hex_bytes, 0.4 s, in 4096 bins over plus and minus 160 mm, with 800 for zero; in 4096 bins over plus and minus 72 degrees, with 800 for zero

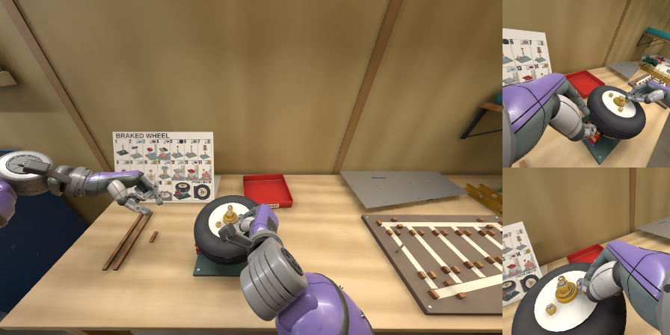R -22 366 288, -54 68 49, 60 -9 79, 0, tips 25 49 119, 17 51 122, 7 45 63, -10 43 55. L -247 313 290, 67 67 -32, -43 0 -90, 9, tips 15 -30 125, 15 -64 125, 6 -44 74, -10 -40 66. Base. Head 0 34. Camera 1358, 0 57 83, 100 0 0

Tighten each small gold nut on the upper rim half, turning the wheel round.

8268007DC800800800FFF7D67388597D78A98528017F983A8007E6835800800800800800800E83800800800800800800800800800800800800800800800800800
